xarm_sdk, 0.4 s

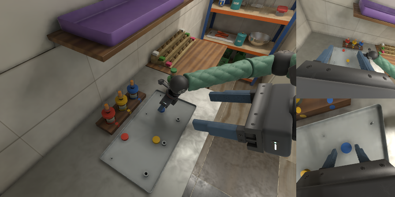R 847 -299 46, 34 0 -94, 0 -100 0, 56. L 605 7 487, 88 -3 -47, -3 -100 1, 75. Base. Camera 599 232 725, 37 -57 -73, -84 -54 -1
right.set_servo_cartesian([847.1, -299.0, 46.1, -179.9, -20.1, 0.2])
right.set_gripper_position(434)
left.set_servo_cartesian([605.2, 6.9, 486.9, 179.1, -61.8, -1.1])
left.set_gripper_position(582)
base.move(0.0, 0.0, 0.0)

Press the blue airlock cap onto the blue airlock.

right.set_servo_cartesian([847.9, -298.8, 40.4, -179.8, -20.1, 0.2])
left.set_servo_cartesian([605.1, 7.1, 486.9, 179.1, -61.8, -1.1])
base.move(0.0, -0.1, 0.0)
